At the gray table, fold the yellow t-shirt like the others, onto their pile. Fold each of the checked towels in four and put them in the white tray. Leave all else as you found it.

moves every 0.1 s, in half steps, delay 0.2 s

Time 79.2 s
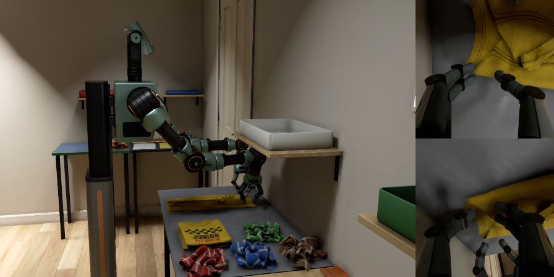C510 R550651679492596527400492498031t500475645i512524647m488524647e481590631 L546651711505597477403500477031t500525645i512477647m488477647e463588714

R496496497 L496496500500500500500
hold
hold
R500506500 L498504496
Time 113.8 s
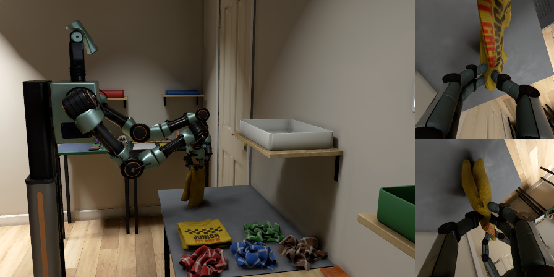C510 R482610671489583554416463540002t500492646i512512646m488510648e419594619 L493610700502599489406506535003t500517645i512497646m488497647e415574699

hold
hold
hold
hold
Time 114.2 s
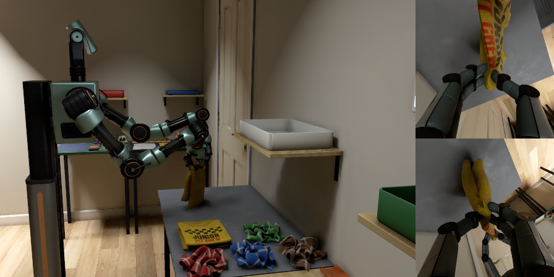C510 R482610671489583554416463540002t500492646i512512646m488510648e419594619 L493610700502599489406506535003t500517645i512497646m488497647e415574699

hold
hold
hold
hold
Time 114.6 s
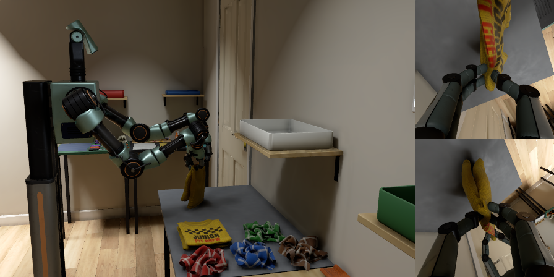C510 R482610671489583554416463540002t500492646i512512646m488510648e419594619 L493610700502599489406506535003t500517645i512497646m488497647e415574699

hold
hold
hold
hold
hold
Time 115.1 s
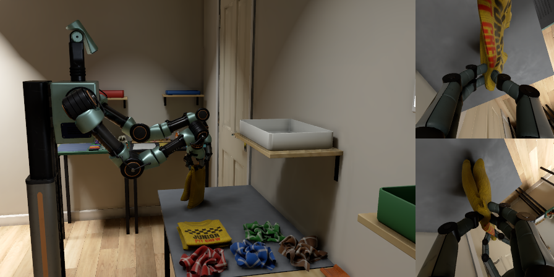C510 R482610671489583554416463540002t500492646i512512646m488510648e419594619 L493610700502599489406506535003t500517645i512497646m488497647e415574699

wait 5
B500502494
B500507483
B501513469
B502518457
B503522445
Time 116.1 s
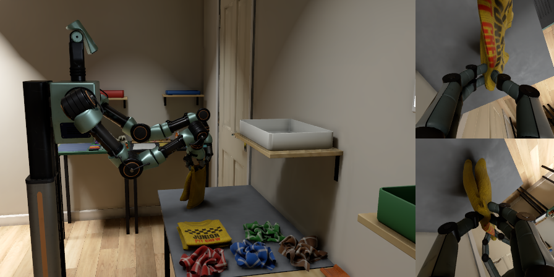C510 R483610668491583554417463542002t500492646i512512646m488510648e418594619 L494610696502599489408506538003t500517645i512497646m488497647e416574699

B503525436
B503528428
B504530423
B504531420
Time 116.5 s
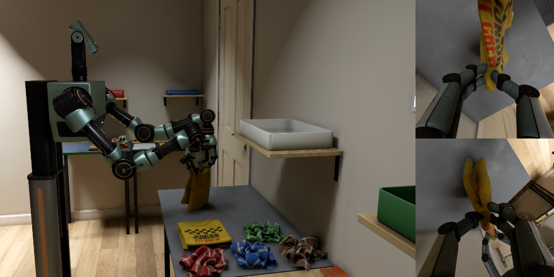C510 R484610655500583555425463555001t500492646i512512646m488510648e412594617 L500610682500599489415506552002t500517645i512497646m488497647e422574696

B504530423
B504530423
B504528430
B503525438
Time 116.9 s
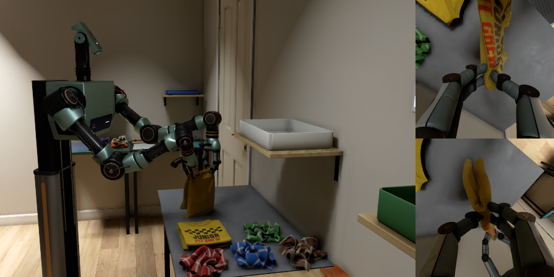C510 R481610636513583554440463571001t500492646i512511646m488510648e403594615 L503610658498599489429506570002t500516645i512498646m488497647e431574691

B502521446
B502516458
B501511470
B501506483
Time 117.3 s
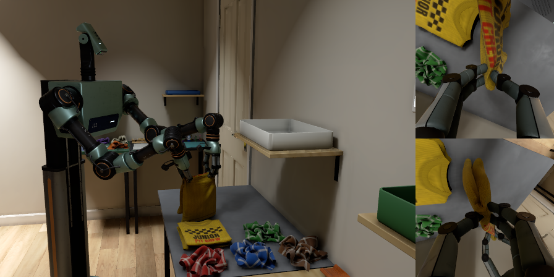C510 R477610623522583551453464580001t500492646i512511646m488510648e396594616 L502610641496599490442506581002t500516645i512498646m488497647e437574685

B502504491
B507510484
B514519467
B521529449
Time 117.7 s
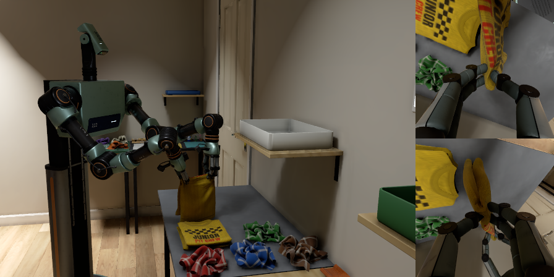C510 R476610619524583550457463583001t500492646i512511646m488510648e394594616 L501610636496599490447506584002t500516645i512498646m488497647e439574682

B526535438
B529538434
B529538434
B526534441
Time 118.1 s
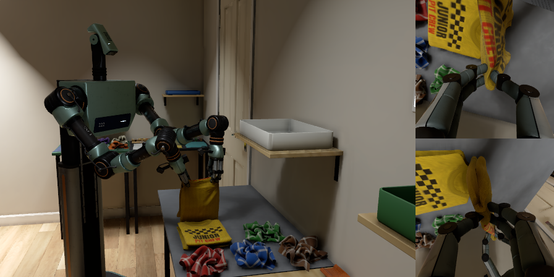C510 R479610609531583545470463588001t500492646i512511646m488510648e396594618 L507610621494599491460506591002t500516645i512498646m488497647e450574678

B520526453
B514517467
B505507485
hold
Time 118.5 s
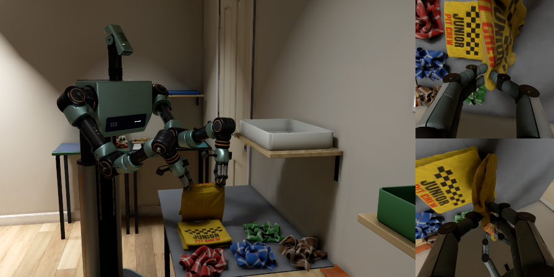C510 R481610597538584540484463592001t500492646i512511646m488510648e401594620 L510610605492599492475506597002t500516645i512498646m488497647e464574669

hold
hold
hold
hold
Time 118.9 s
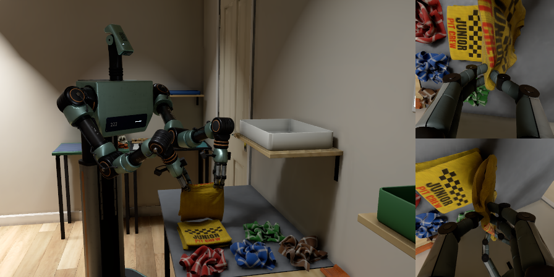C510 R479610596539583539485464592001t500492646i512511646m488510648e401594620 L509609604493599492476506597002t500516645i512498646m488497647e465574668

hold
hold
hold
hold
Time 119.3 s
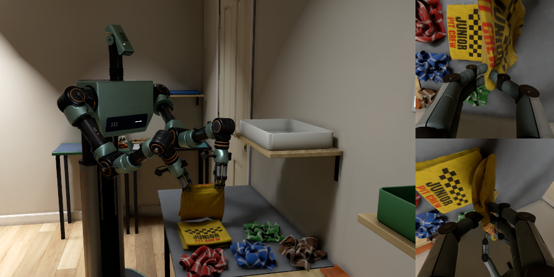C510 R480610596539583539485463592001t500492646i512511646m488510648e401594620 L510610604492599492476506597002t500516645i512498646m488497647e465574668

hold
hold
hold
hold
hold
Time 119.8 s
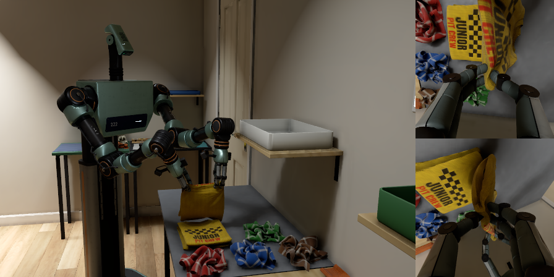C510 R480610596539583539486463592001t500492646i512511646m488510648e401594620 L509610604493599492476506597002t500516645i512498646m488497647e465574668

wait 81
R500502491495502503500 L500502491
R502506481487502506500 L500506478497502499500
R502508477485502505500 L502510472496502497500
R501510475485504505500 L501510473495502498500
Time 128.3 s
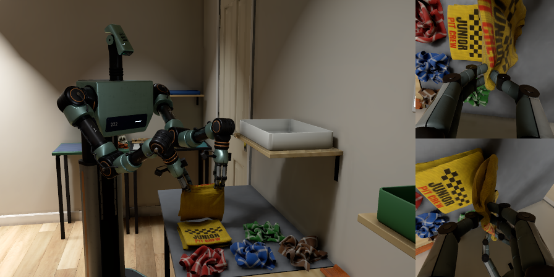C510 R480611595538585537487466593001t500492646i512511646m488510648e401594620 L510610602493599492476506597002t500516645i512498646m488497647e466574667

R502510477485504505500 L501512475494502496500
R501510479486504504500 L501512475494502496500
R501514479488502503500 L502514477496502495500
R502516477487502502500 L502516477496502495500
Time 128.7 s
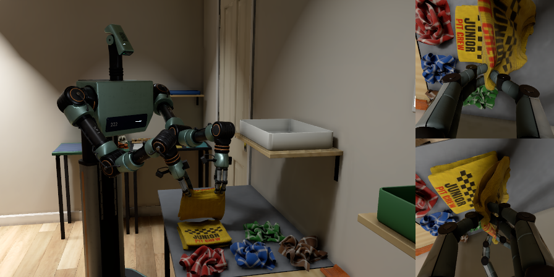C510 R481613589535590527489475596001t500492646i512511646m488510648e403592620 L510613596494599489478510597002t500516645i512498646m488497647e466570666

R502516477489502501500 L503516479494502496500
R502518481491502500500 L504518480494502496500
R502520481491502500500 L505520482494502496500
R503520483493502499500 L503520483494500496500
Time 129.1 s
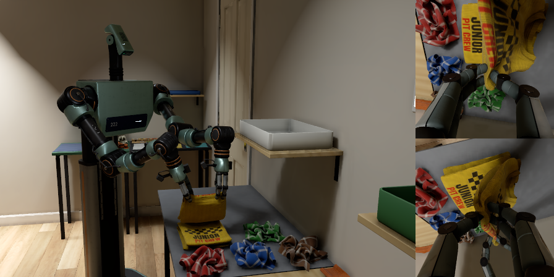C510 R481617584534592520491482598001t500492646i512511645m488510648e403592619 L511617591496599485479514597002t500516645i512498646m488497647e467568664

R503522483495502498500 L502522486493500494500
R501524484495500498500 L502524486493500494500
R500524487495500498500 L500524487493500494500
R500524487495500498500 L503522488493500494500
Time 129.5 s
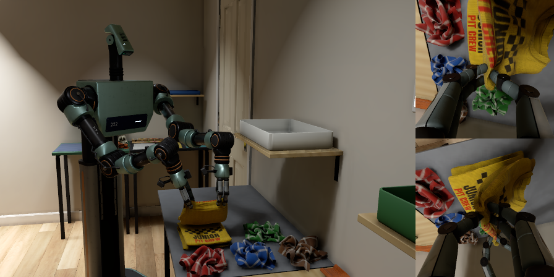C510 R483622580535592515492487599001t500492646i512511645m488510648e402592618 L512622587499598481480518596002t500516645i512498646m488497647e468566664

R502526486496500495500 L502526490493500494500
R503526488496500495500 L502526490493500494500
R501526488495502498500 L500528491493500494500
R499526489495502498500 L500526491493500494500
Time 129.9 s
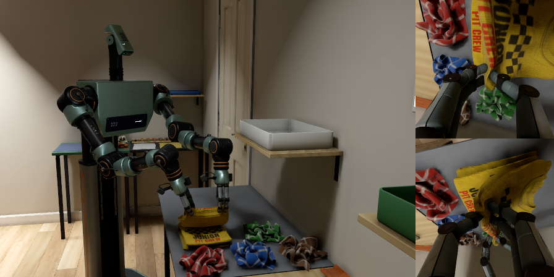C510 R483628577537592513491490599001t500492646i512511645m488510648e401593617 L513628583502597477480523595002t500516645i512498646m488497647e467566664

R499526489495500498500 L501526493491500495500
R500528491494500501500 L501526493489502496500
R502528490492502502500 L502528495489502496500
R503526492492502502500 L502526495489500496500
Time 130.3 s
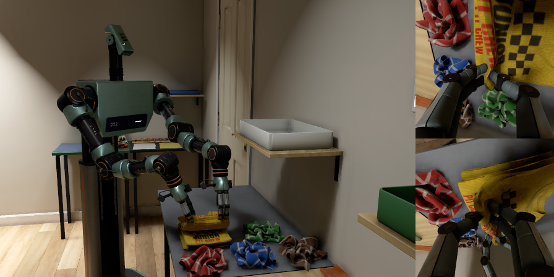C510 R484634574538592509491494599001t500492646i512511645m488510648e399594617 L513634581505596471481529594002t500516645i512498646m488497647e467567664

R500526491492500502500 L502528495489500496500
R499526494493500503500 L500528496488502497500
R499528494493502503500 L500526496487502495500
R500524496493502503500 L499526498487502495500
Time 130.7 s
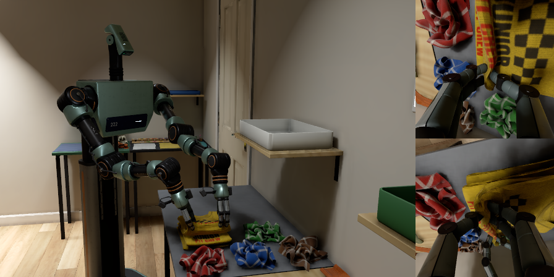C510 R484640572536593504491499600001t500492646i512511645m488510648e400594617 L514640578507593464482536592002t500516645i512498646m488497647e467569665

R498514496495500503500 L500516500
hold
R498504501
hold
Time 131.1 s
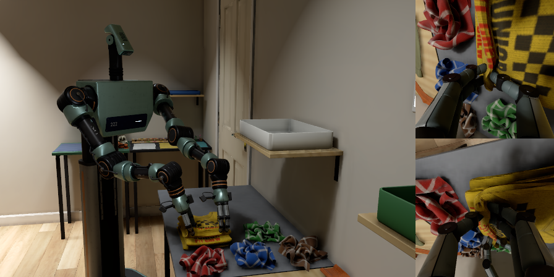C510 R485644571534594500492503600001t500492646i512511645m488510647e400594618 L514644577509590458484543589001t500516644i512497647m488496647e467572667

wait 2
R497502499t500524485i500485493m500479489 L498502501499500498500t500478489i500517490m500518490
R498500496t500511492i500495497m500491494 L499500498t500488495i500504495m500506495
R499500494t500490499i500509501m500509499 L499498498497498499500t500505500i500485500m500486500
R499498494t500479500i500517501m500519499 L501496497497498499500t500514501i500478500m500482499
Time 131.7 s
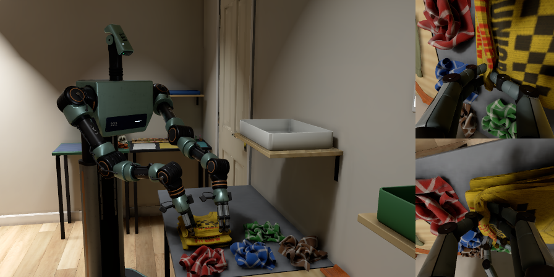C510 R485644571534594500492503600001t500492646i512511645m488510647e400594617 L514644577509590458484543589001t500515644i512497647m488496647e467571667

R500496496t500478501i500518502m500520501 L498496496t500517502i500476501m500477500
R499494498i500517501m500514500 L496494497499500498500t500516502m500483500
R499494498t500495500i500513501m500505500 L498496501499500498500t500514502i500493500m500491500
R501494497i500510501 L496498502497500499500t500512502m500498500
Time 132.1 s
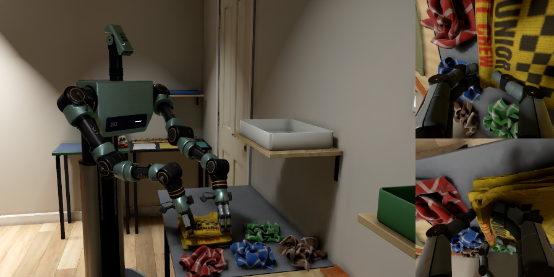C510 R485644569534594500492502600032t500474645i512523646m488524646e401593616 L515644576510589456484545588027t500523644i512478646m488479646e467571666

R501494497t500501500m500499500 L496498502t500511502
R501494497 L496498502t500510501
R501494497i500501500 L497498504
R501494497i500499500 L497498504t500508501
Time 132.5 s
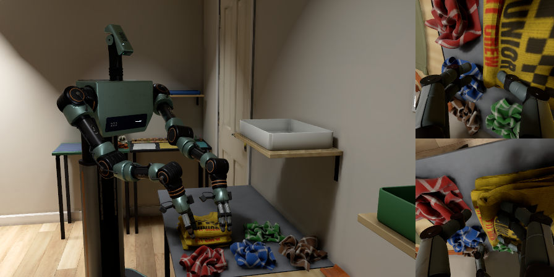C510 R485643568534594500492502600045t500469645i512534647m488530646e401593615 L515643574511589455484546587042t500530645i512471647m488471646e467571666

R501492497i500497500 L496498502498500501500
Ri500495500 L496496502t500505501
R500494500i500495500 Lt500504501
Lt500502501
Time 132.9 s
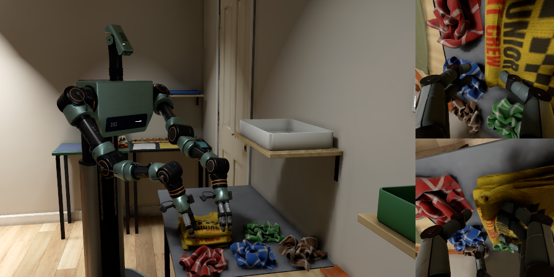C510 R485642567534594501492502600045t500470645i512534647m488529646e401592615 L515642574511588455484547587046t500534645i512471646m488471646e467570666

Lt500501501
Lt500501501
Lt500500501
hold
Lt500499500
Lt500499500
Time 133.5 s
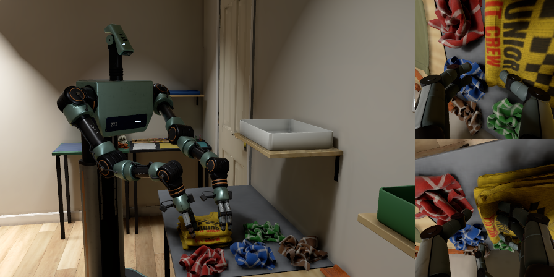C510 R485642567534594500492502600042t500470645i512529647m488529646e401592614 L515642574511588454484547587045t500533646i512471646m488471646e467570666

Lt500499500
Lt500499500
R497478504 L495480509504502503500t500498499
R494452505 L492456517507502506500
R486438507 L490440527513502509500
R477438508502502499500 L488438535517502512500
R465446506504502500500 L487444544519502513500
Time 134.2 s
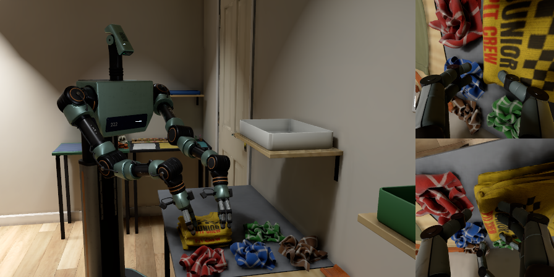C510 R485638567534594500492502600042t500470645i512529647m488529646e402592615 L515638575509590457484544588042t500530646i512471646m488471646e466572666

R453454500507504501500 L486452551519502513500
R447464496510506502500 L486462555520502510500
R441472497512506503500 L485468558520502510500
R454482497510504502500 L487480544515500508500
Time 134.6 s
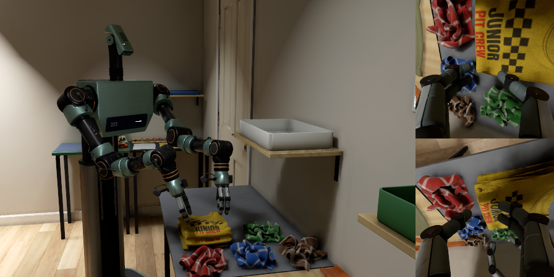C510 R479627568534594502494500600042t500470645i512529647m488529646e399594615 L512627584500595469482531593042t500530645i512471646m488471646e465573667

hold
R496498502 L498498505
hold
hold
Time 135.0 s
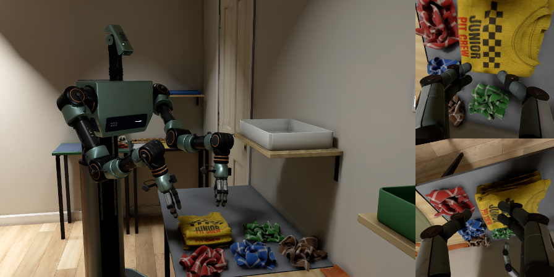C510 R470623568534594507497494600042t500470645i512529647m488529646e394596612 L510623592495598479481520596042t500530645i512471646m488471646e465575668

hold
R485496505499506503500 L498508519493488503500t500495500i500505500m500505500
R472496507498514505500 L498520534486474509500
R467496509497516508500 L499528545485466510500t500495500i500505500m500505500
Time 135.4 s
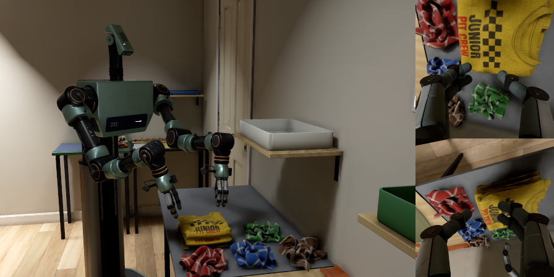C510 R470623568533594507497494600042t500470645i512529647m488529646e394596612 L510623592495598479481520596042t500530645i512471646m488471646e465575668

R469494508497516508500 L498522543486466509500t500495500i500505500m500505500
R468498506499516507500 L498524543490466511500t500496500i500505500m500504500
R467498505498516505500 L501522539491468513500t500494498i500505499m500504499
R464500504499514503500 L501520539493468514500t500499500i500502500m500502500
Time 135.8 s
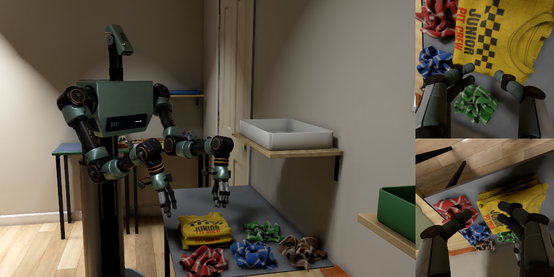C510 R464622569529596503508495600042t500470645i512529647m488529646e391598615 L510628599495595468460527588030t500524645i512477646m488477646e461586676

R466498503498514501500 L501516539498468514500t500494499i500504499m500505499
R466498503498514501500 L499514540501466515500t500502501i500499501m500499501
R466498503498512501500 L501512539501466517500t500502501i500499501m500499501
R468500502498510501500 L500512538500468518500
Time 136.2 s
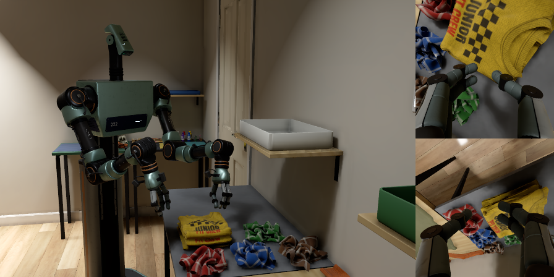C510 R457623569527596499518496598042t500470645i512529647m488529646e387601617 L511632607494593463438526574022t500520645i512481646m488481646e459593684

R470500501498510501500 L502512537502470519500
R470500501498510501500 L502510537502468519500
R468500502498510501500 L503508539502468519500
R468500502498510501500 L503510539504468518500
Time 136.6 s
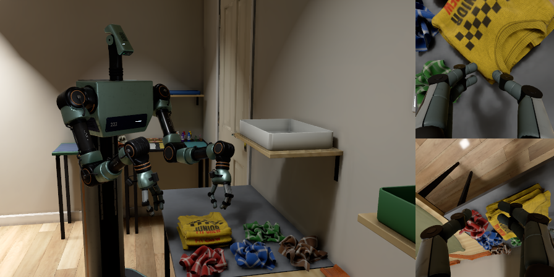C510 R450623569526596495527498596042t500470645i512529647m488529646e382603619 L511635615491592462420516557024t500521646i512480647m488480647e459597691

R469500504498512501500 L503508539505468515500
R470500503499512498500 L504508540505468515500
R468500502499512498500 L504506542505466515500
R468498502498512501500 L505506544506466513500
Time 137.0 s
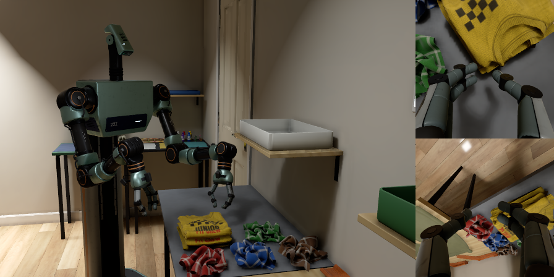C510 R444623570525596492534499594042t500470645i512529647m488529646e377605620 L512637623488592462407504537024t500521646i512480647m488480647e461599697

R469500504498512501500 L504506542507466510500
R469500504499512498500 L505506544508466507500
R469500504499514498500 L505506544509466505500
R471498505499514498500 L508506545511466504500
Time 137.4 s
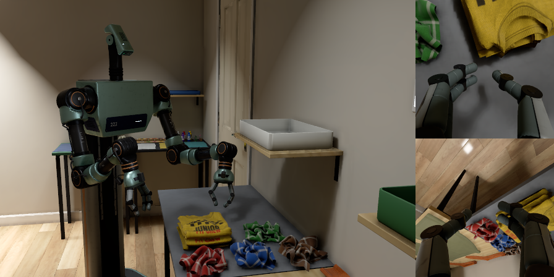C510 R438623570525596489542500591042t500470645i512529647m488529646e371607621 L514639631489592463401493513024t500521646i512480647m488480647e461602704

R473498504498514501500 L510504544512466503500
R473500504500512500500 L510504544514466502500
R474500506499512498500 L509504542514466502500
R476500505499512498500 L508502540516466501500
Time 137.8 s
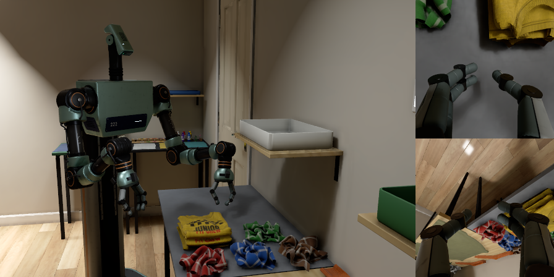C510 R432623571525596485551500586042t500470645i512529647m488529646e365608622 L516641640494595468401490488024t500521646i512480647m488480647e460604710

R476500505499512498500 L508502540517466499500
R476498505499512498500 L510502540517468499500
R476498505499512498500 L510502540519468498500
R478498504499512498500 L512500539521468497500
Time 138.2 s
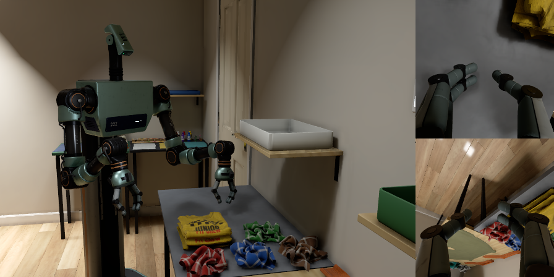C510 R427624571524595483558500581042t500470645i512529647m488529646e359609623 L518642649501598478407492463024t500521646i512480647m488480647e459605712

R480500505500512500500 L510500535518470496500
R488498503 L506498522510482498500
R495500503500502500500
L499498503502500499500
